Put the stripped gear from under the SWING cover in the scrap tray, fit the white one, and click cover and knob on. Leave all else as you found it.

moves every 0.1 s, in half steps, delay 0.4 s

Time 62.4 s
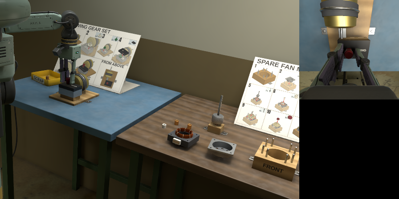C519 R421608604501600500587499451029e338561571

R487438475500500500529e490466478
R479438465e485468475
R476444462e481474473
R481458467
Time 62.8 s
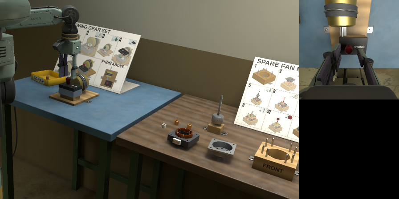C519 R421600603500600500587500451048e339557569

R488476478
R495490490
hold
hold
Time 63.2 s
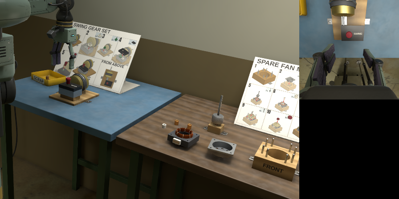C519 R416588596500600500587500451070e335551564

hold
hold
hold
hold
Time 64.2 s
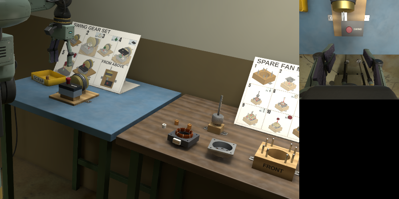C519 R416587595500600500587500451070e335551563

done
